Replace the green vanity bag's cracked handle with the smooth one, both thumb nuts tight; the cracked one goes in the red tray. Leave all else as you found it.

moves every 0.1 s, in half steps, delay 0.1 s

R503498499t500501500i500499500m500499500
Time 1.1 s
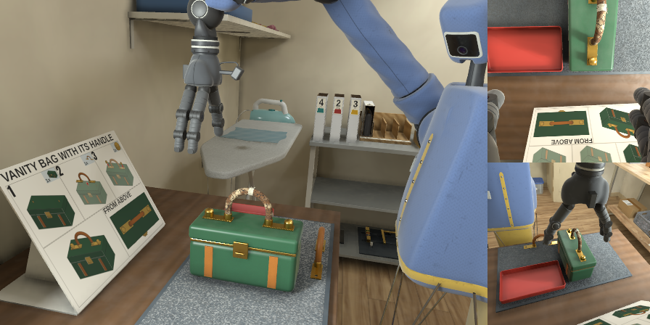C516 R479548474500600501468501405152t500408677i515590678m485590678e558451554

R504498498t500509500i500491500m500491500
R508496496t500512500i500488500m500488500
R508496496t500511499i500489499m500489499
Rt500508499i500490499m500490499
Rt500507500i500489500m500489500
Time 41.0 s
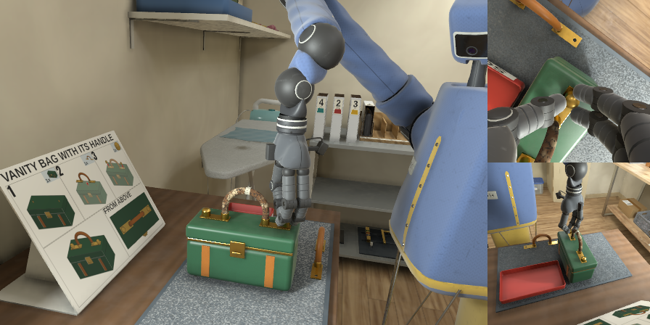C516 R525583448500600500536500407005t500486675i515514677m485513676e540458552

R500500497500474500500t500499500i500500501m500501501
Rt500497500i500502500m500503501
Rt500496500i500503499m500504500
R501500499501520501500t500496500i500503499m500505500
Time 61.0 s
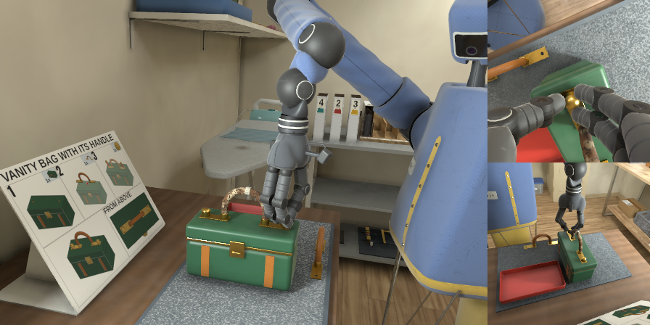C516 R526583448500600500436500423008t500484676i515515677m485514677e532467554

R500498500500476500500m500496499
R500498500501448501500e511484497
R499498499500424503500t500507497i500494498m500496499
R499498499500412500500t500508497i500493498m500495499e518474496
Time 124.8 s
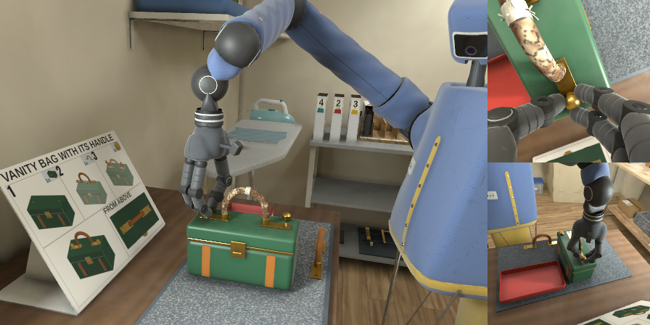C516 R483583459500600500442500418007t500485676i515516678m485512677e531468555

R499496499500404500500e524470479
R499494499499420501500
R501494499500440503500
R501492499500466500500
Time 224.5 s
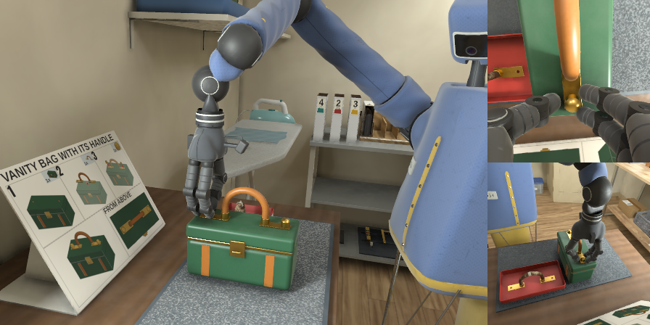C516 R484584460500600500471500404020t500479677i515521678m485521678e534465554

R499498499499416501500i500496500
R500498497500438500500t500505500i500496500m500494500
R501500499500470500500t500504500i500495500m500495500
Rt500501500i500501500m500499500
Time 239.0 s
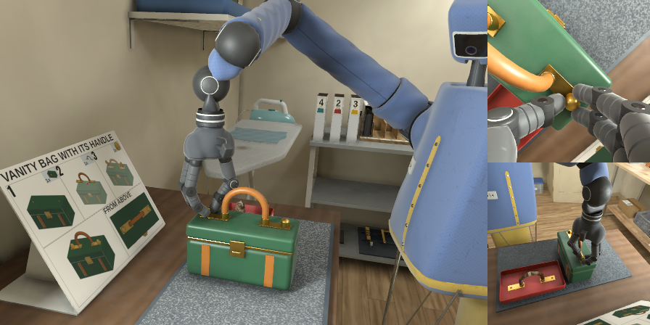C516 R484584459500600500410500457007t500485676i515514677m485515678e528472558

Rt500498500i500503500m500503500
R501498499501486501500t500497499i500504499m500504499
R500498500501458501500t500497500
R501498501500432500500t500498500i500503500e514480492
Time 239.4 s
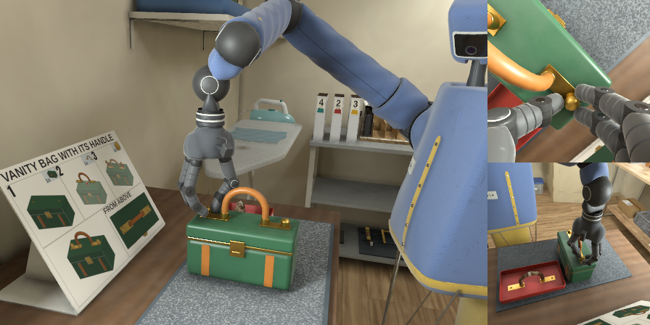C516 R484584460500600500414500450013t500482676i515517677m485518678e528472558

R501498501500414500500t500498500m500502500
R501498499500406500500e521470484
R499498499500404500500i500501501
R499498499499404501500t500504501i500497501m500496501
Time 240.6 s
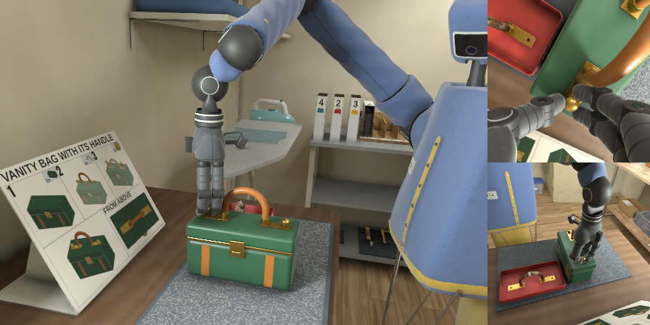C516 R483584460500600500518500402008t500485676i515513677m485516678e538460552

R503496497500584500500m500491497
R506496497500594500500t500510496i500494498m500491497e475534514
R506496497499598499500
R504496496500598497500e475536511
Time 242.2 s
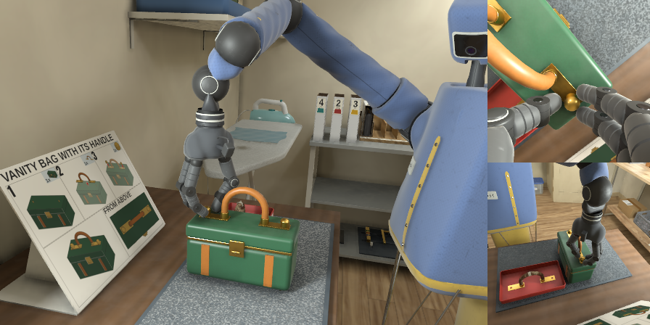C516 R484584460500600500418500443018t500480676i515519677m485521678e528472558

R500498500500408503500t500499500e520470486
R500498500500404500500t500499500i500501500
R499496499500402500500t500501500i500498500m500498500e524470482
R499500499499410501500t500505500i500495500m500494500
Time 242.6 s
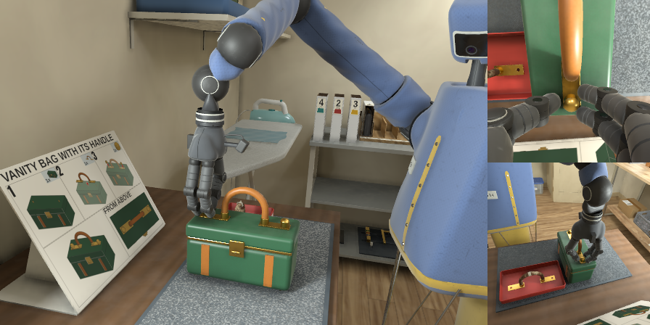C516 R484584460500600500474500403020t500478676i515520678m485521678e533465555

R499498499500422500500e520476483
R499498499500448500500t500505500i500495500m500494500
R500498497500478500500t500502499i500498499m500498499
R501498499t500506497i500496498m500496498
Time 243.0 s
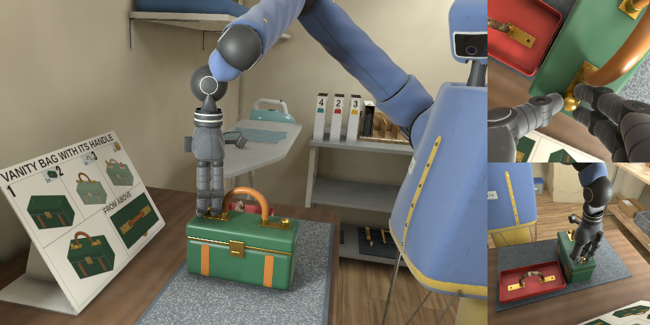C516 R483584460500600500523500403010t500482677i515515678m485515679e538460551

Rt500508496i500495497m500494497
R503498497499522501500t500507497i500497498
R504496499500554500500t500507498i500496499m500494498
R506496500500578500500m500493498e479526513
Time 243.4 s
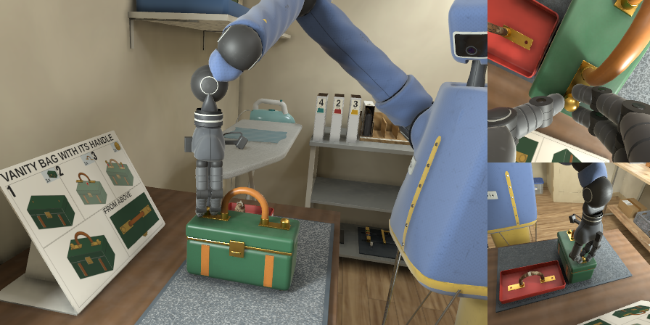C516 R483584460500600500511500401008t500483676i515513676m485515678e537461552

R504496499500592500500t500508497m500492497
R506496497501598499500t500510496i500495499m500491497
R504498496501598499500i500495498m500490496e473536510
R504498496500592500500t500511496i500494498m500489496
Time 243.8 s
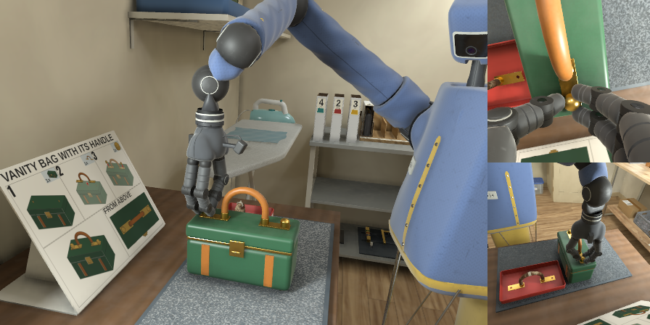C516 R484584460500600500444500417007t500484676i515512677m485515678e532468556

R504496496500584500500e480530508
R503496497501560499500t500505498i500497499m500495498
Rt500499500i500499500m500499500
R503498497500504500500t500498500i500502500m500501500
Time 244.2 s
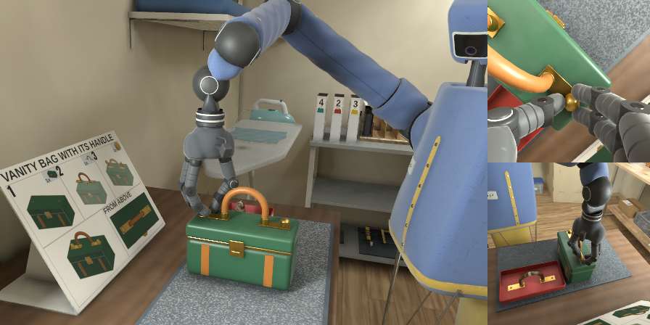C516 R484584460500600500410500457008t500484676i515512677m485515678e528473558

Rt500497500i500503500m500503500
R503498500500482500500t500496500i500504500m500504500
R501498499500450500500t500497500i500504500
R501498499501426501500e516476487
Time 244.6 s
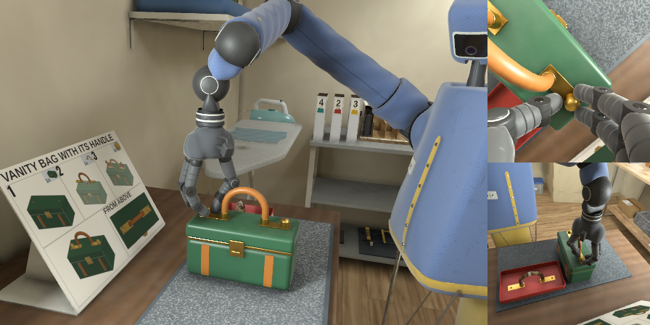C516 R484584460500600500415500448015t500480676i515516677m485519679e528473558

R500498500501412501500i500503500
R500496500500404500500i500503500e523468486
R497498500500402500500t500499500
R499498499499408501500t500505500i500497500m500494499e523472483
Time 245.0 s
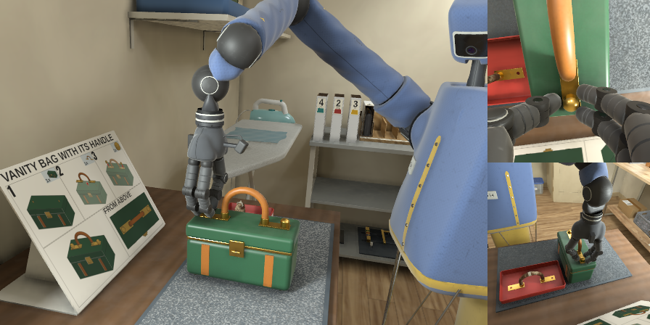C516 R484584460500600500467501406018t500479676i515519677m485520679e532466555

R499498499499416501500t500505500
R499498499500434500500i500496501m500494500
R500498497500468500500t500499500i500496501
R503498497500492500500t500502499i500501500m500499499
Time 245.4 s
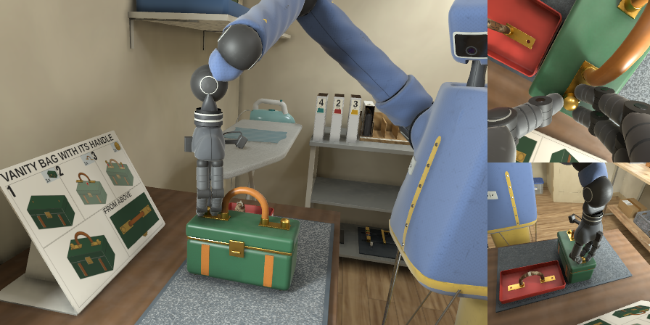C516 R483584460500600500523500403011t500482677i515516678m485515678e537460552

R501498499t500508497i500498498m500497498
R501498499500512500500t500512495i500495497m500494497
R504498499500542500500t500509497i500496498m500495498e487514507
R506498497500568500500i500497499m500494498
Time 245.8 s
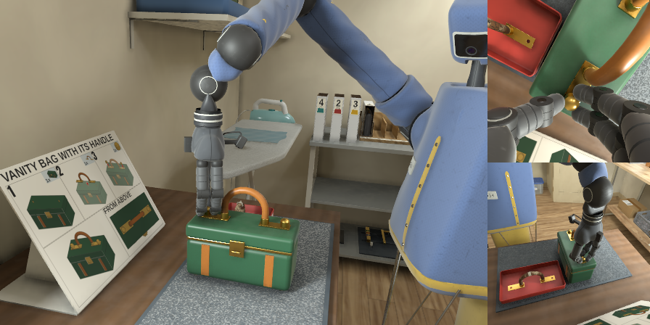C516 R483584460500600500516500401008t500484676i515514677m485515678e537461552

R506496497500586500500t500508497i500496499m500493497e476532516
R506496497500596500500t500510496i500495498m500492497
R506496497500598500500m500491497e472536514
R504496496500596500500
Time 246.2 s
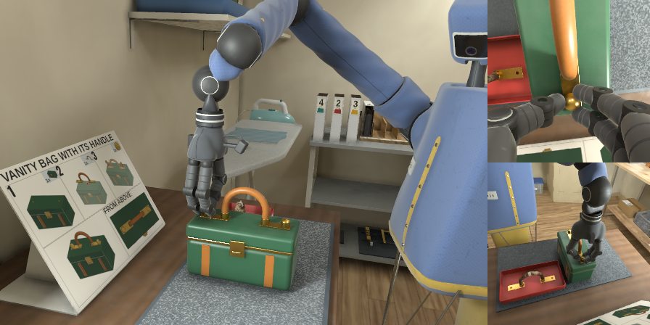C516 R484584460500600500451500413007t500485676i515514677m485515678e532467556

R504496496501588499500t500510496i500494498e477532506
R503498497501572499500t500507498i500496499m500493498
R503496497500540500500t500502499i500499499m500498499
Rt500499500i500501500m500501500
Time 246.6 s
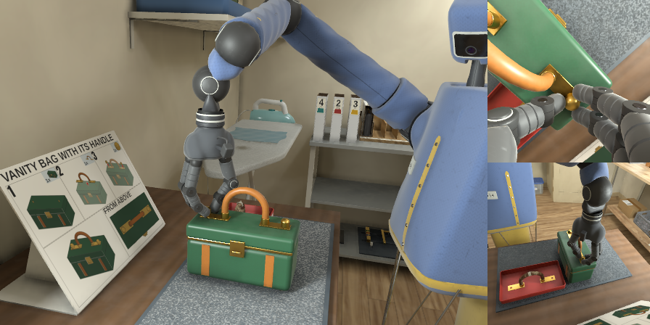C516 R484584459500600500410500456008t500484676i515514677m485515678e528473558

Rt500498500i500503500m500502500
R501498499500490500500t500497500i500504500m500503500
R500498500500462500500t500497500m500503500e508488492
R500498500501436501500
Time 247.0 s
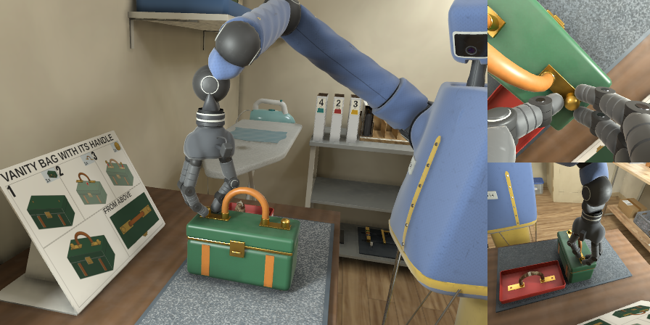C516 R484584460500600500412500452013t500482676i515517677m485518678e527474558

R501498499501418501500t500498500m500502500
R501498499500406500500i500501501e520470486
R499500501500402500500t500498500i500501501
R499496499500404500500t500503500i500499501m500496500e523470483
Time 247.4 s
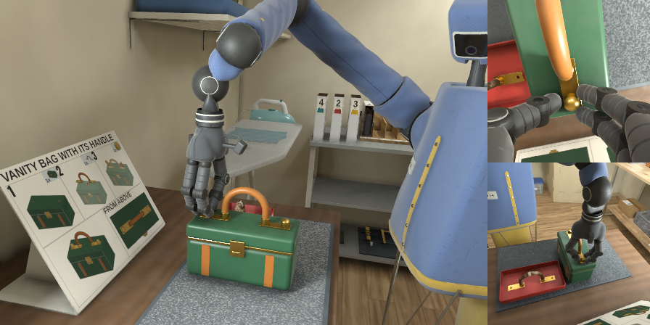C516 R484584460500600500460500408018t500479676i515519677m485520678e532467556

R499498499499412501500t500505500i500496500m500494500
R499498499499426501500i500495500e520478486
R499498499500454500500t500504500i500495500m500496500
Rt500503499i500499500m500497499
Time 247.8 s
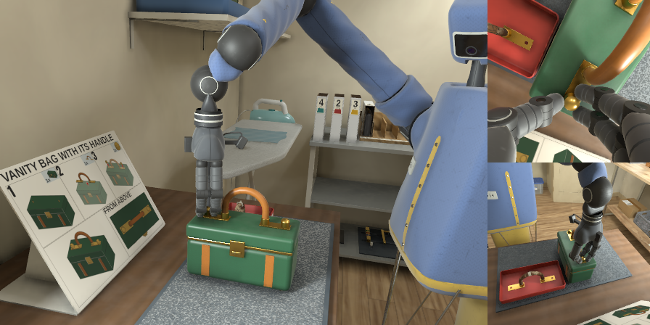C516 R483584460500600500521500402011t500483677i515516678m485516679e537461552

R501498499500498500500t500507497i500497498m500495497
R501498499500502500500t500510495i500495497m500493496
R504498499501528501500t500509496m500493497
R506496497501560501500t500510496i500493498m500492497
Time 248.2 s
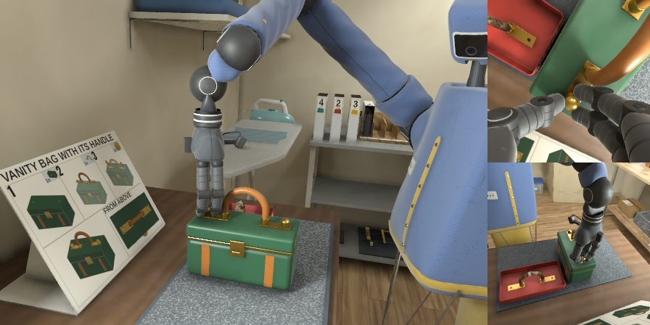C516 R483584460500600500520500402008t500484676i515515677m485514677e538460551

R506496497500582500500e473530518
R504496499500594500500t500511496i500493498m500491497
R504496499500598500500t500510496e473536516
R504496496500598500500
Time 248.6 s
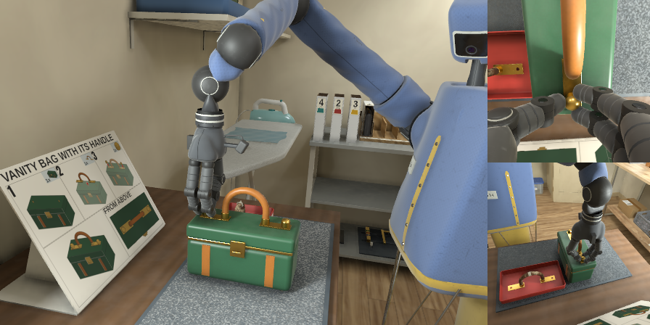C516 R484584460500600500457500410007t500485676i515514677m485514678e533466555

R504496496500592500500e477534511
R503496497500580500500t500509496m500492497
R503496497500552500500t500504499i500497499m500497499
R503496497500520500500t500499500i500501500m500501500
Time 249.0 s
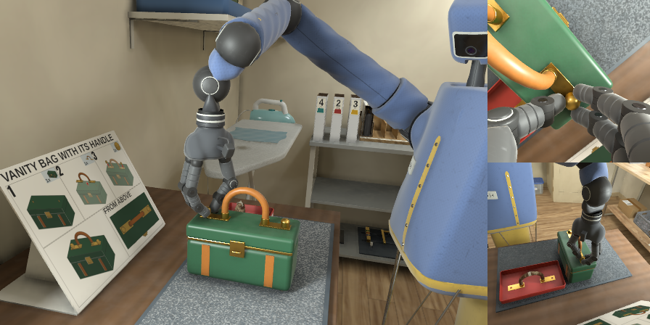C516 R484584460500600500411500454007t500485676i515514678m485514678e528473558

Rt500498500i500502500m500502500
Rt500497500i500503500m500503500
Rt500496500i500504500m500504500
hold
R501498499500498500500
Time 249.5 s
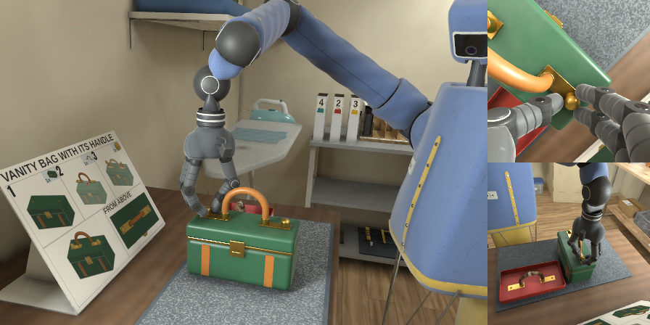C516 R484584460500600500409500458014t500481676i515518678m485518678e527474558

R501498499500476500500e504492493
R500498500500446500500t500499500m500501500
R501498499500424500500i500501500e516476487
R500498500501410501500
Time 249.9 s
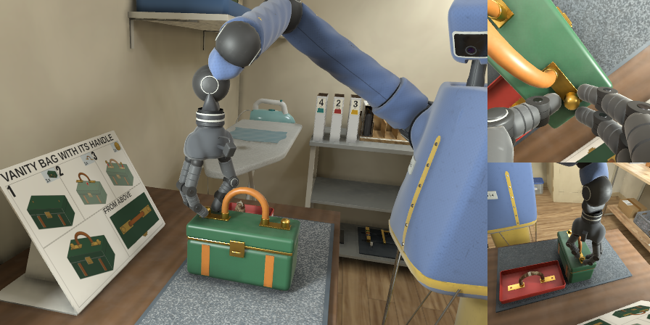C516 R484584460500600500420500440018t500479676i515520678m485520678e529472558

R500498500501404501500e523470483
R499498499500402500500
R499498499500408500500t500505500i500495500m500495500e521472484
R499498499499418501500
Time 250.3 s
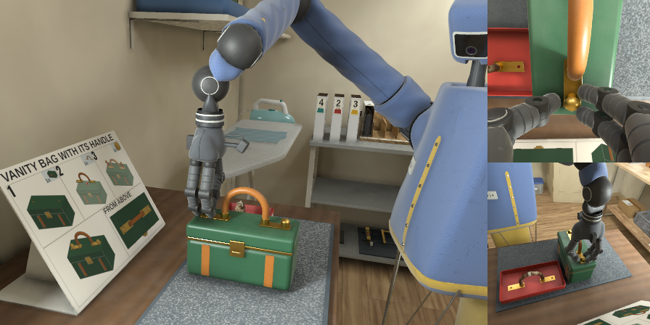C516 R484584460500600501480501402019t500479677i515520678m485520678e534465554

R500498497499440501500t500505500m500495500
R500498497500472500500t500501500i500499500m500499500
R501498499t500504498i500498499m500497498
Rt500508496i500495498m500494497
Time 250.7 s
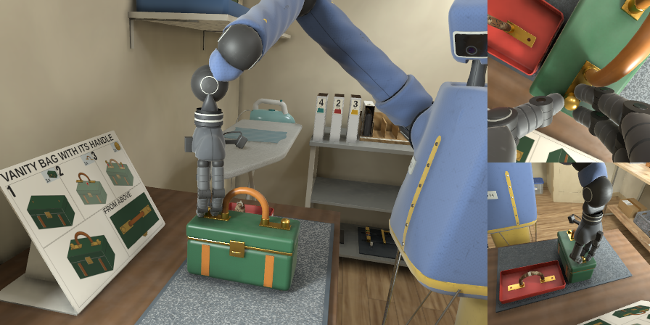C516 R483584460500600500524500403011t500483677i515516678m485516679e537460552

R503498497500518500500t500511495i500493497m500492496e496506501
R504498499500548500500m500492497
R504496499500574500500t500508497m500493498e477528514
R504496499500590500500t500509497i500494498m500492498
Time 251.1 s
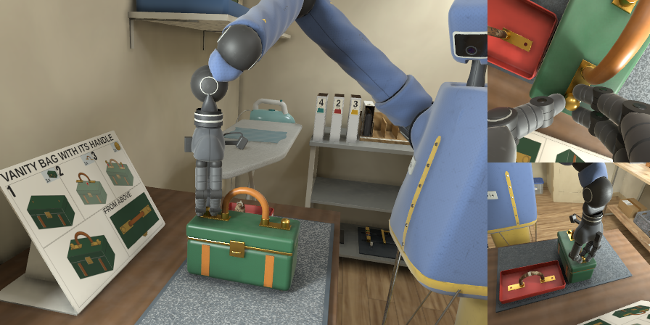C516 R483584460500600500507500400007t500485675i515514677m485515677e536462553

R506496497500596500500e473536516
R506496497500598500500
R504498496501594499500t500509496e477534508
R504498496501586499500
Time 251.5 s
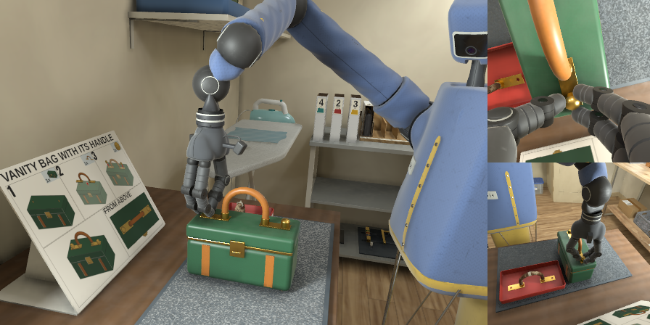C516 R484584460500600500439500420007t500485676i515514677m485515678e530469557

R504496496500566500500t500505498i500496499m500496498
R503496497500532500500t500501500i500499500m500499500
Rt500499500i500501500m500501500
Rt500498500i500503500m500503500
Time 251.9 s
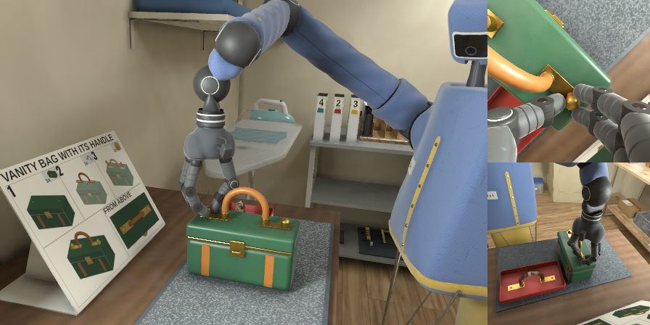C516 R484584460500600500409500458008t500484676i515515678m485515678e527474558

R501498499500486500500t500496500i500504500m500504500e504494496
R500498500500458500500
R500498500500430500500m500502500
R500498500500414500500e518472487
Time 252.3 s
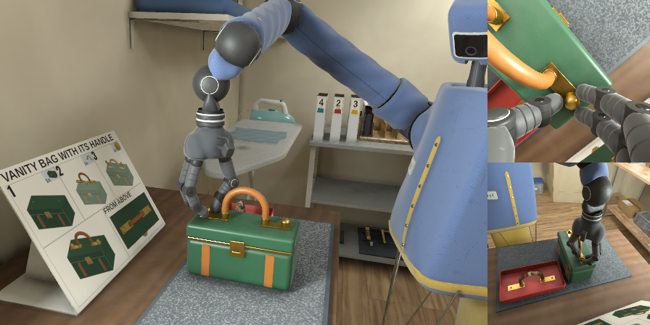C516 R484584460500600500417500445015t500481676i515518678m485519678e528472558

R500498500501406501500t500499500i500501500m500501500
R500498500500402503500t500498500
R499498499499406501500t500504500i500496500m500495500e521472484
R497498500500414500500
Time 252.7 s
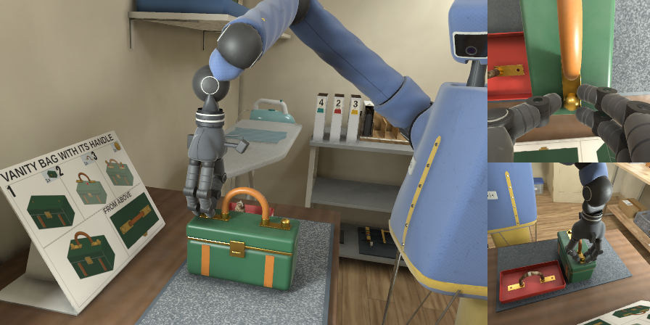C516 R484584460500600500473500404018t500479676i515519678m485520678e533466555

R500498497500430500500i500496500m500495500
R500498497500460500500t500499500i500501500m500499500
R501498499t500504498i500498499m500497498
R501498499500498500500t500508496i500494497m500494497
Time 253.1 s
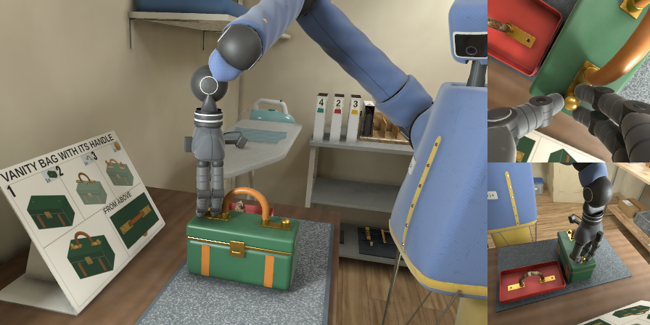C516 R483584460500600500523500403011t500482677i515516678m485516678e537461552

R501498499500506500500t500509496m500493497
R504498499500536500500t500508497i500494498e490512507
R504496499500566500500t500505498i500496499m500495498
R506496497500584500500t500506498e475530517
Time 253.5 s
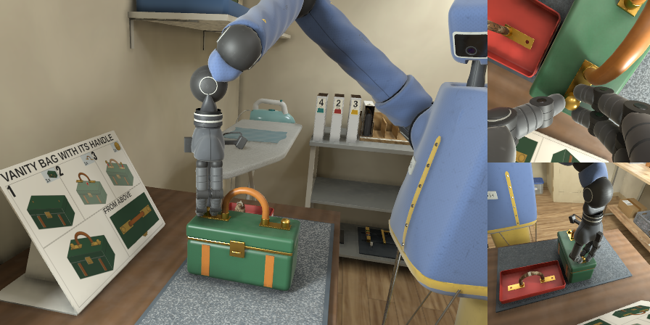C516 R483584460500600500512500401008t500484675i515515677m485514677e536462552

R506496497500594500500t500508497i500495498m500493497
R506496497500598500500t500509497i500494498e475536514
R506498497500598500500
R504496496501590499500i500493498m500493498e477532508
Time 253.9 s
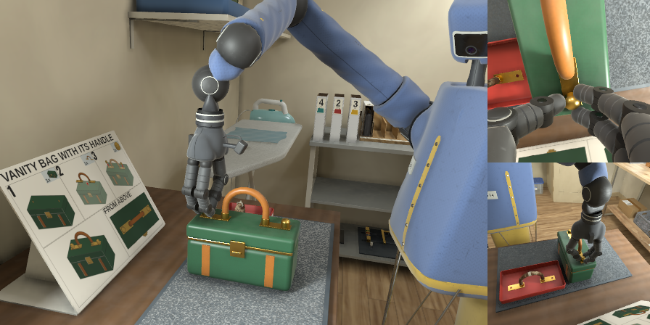C516 R484584460500600500446500416007t500485675i515515677m485514677e531468556

R503498497501576499500t500507497i500494498m500494498
R503498497500546500500t500503499i500498499m500498499
Rt500499500i500501500m500501500
R501496499t500498500i500503500m500502500
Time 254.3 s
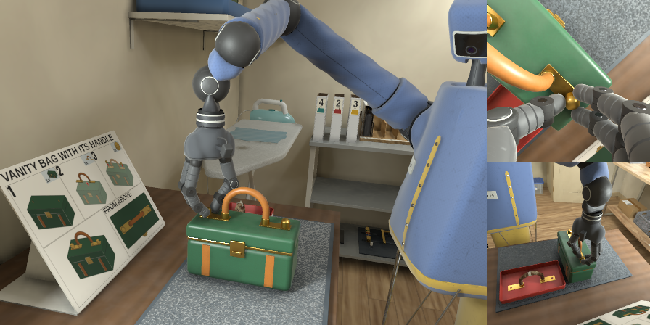C516 R484584459500600500410500457007t500485676i515514677m485514677e527474558

R501496499500494500500t500497500i500504500m500503500
R501498499500470500500
R500500500501442501500m500502500e513480487
R500498500501420501500t500499500
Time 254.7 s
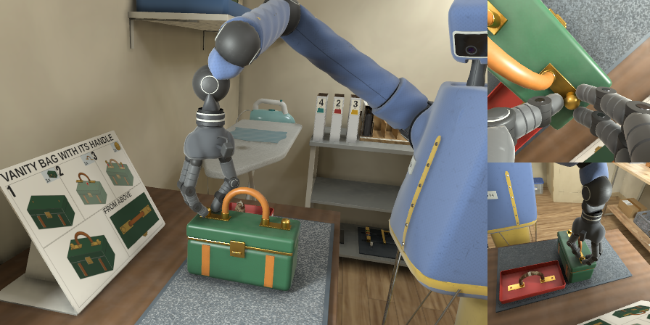C516 R484584460500600500414500449014t500482676i515518677m485517677e527473558

R500496500500408500500t500498500m500502500e521470484
R500498500500404500500i500501500
R499498499500402500500t500500501i500500501m500500501
R499498499499410501500t500503501i500497501m500496501e521472482
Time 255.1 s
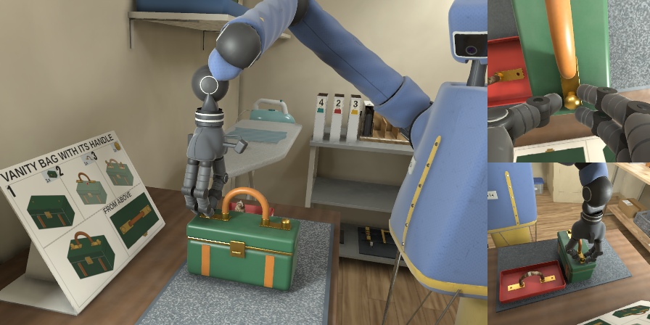C516 R484584460500600500465500406017t500480676i515519677m485519677e533466555

R499498499499420501500
R501498499500448500500t500505500i500495500m500495500
R501498499500480500500t500502499i500498499m500498499
Rt500505498i500496498m500496498
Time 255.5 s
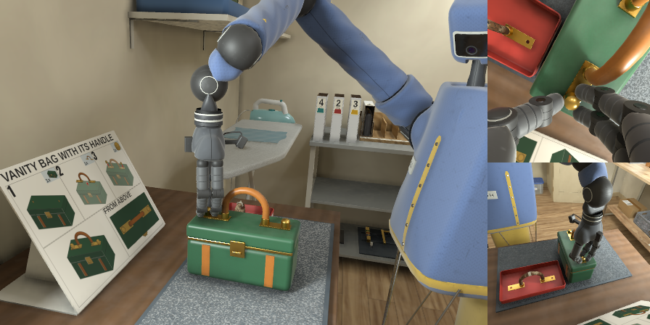C516 R483584460500600500522500402011t500483677i515517678m485516679e537461552

Rt500507496i500495497m500494497
R503498497500522500500t500507497i500495498
R504498499500554500500i500495499m500494498
R504496499500578500500t500508498i500495499m500493498e479528513
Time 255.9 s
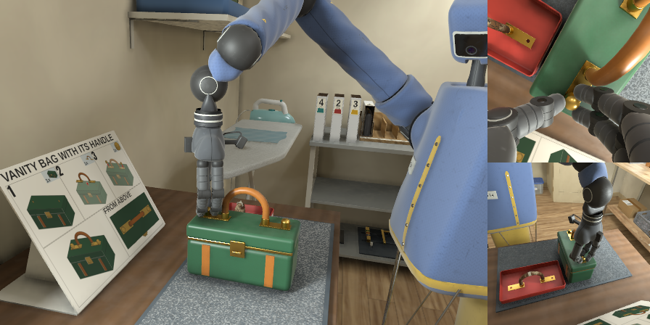C516 R483584460500600500517500401008t500484676i515515677m485515678e536461553

R504496499500592500500t500509496i500494498m500492497
R506498497500598500500t500510496i500492497m500492497e473536513
R504498496501598499500
R504496496501592499500m500492497e477534506
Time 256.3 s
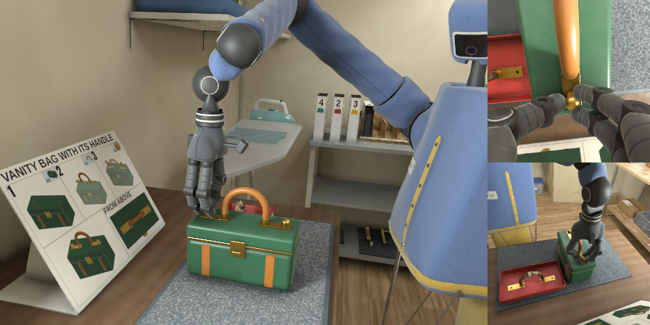C516 R484584460500600500452500412007t500485676i515515678m485514678e531468557

R503498497500584500500
R503496497500560500500t500505498i500496498m500496498
Rt500499500i500500501m500500501
Rt500499500i500502500m500502500
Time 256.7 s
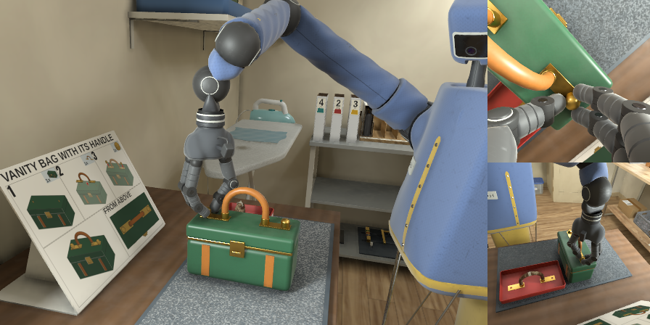C516 R484584460500600500410500456007t500485676i515515678m485514678e527474559

R501496499501500501500t500498500i500503500m500503500
Rt500497499i500504499m500504499
Rt500497500
hold
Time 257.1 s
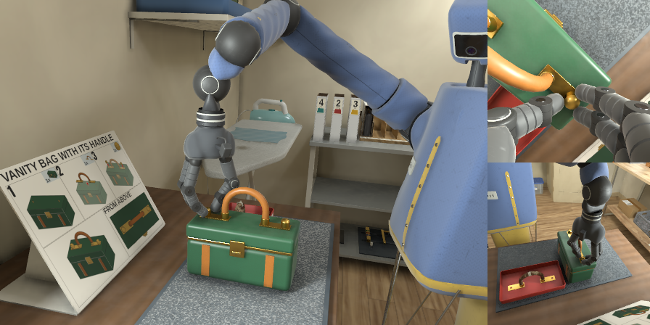C516 R484583460500600500409500457013t500482676i515518678m485517678e527474558

R503498497500482500500t500498500m500502500e503494494
R501498499500452500500t500498501i500501501
R500498500500428500500e514478492
R500498500500412500500
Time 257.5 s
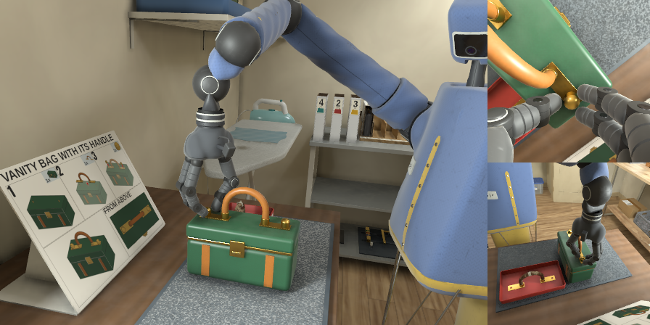C516 R484584460500600500418500442018t500480676i515520677m485520677e528472558

R501498499500406500500e521470484
R500500500500404500500
R499498499499406501500t500506500i500495500m500496501
R499496499499416501500e521474484
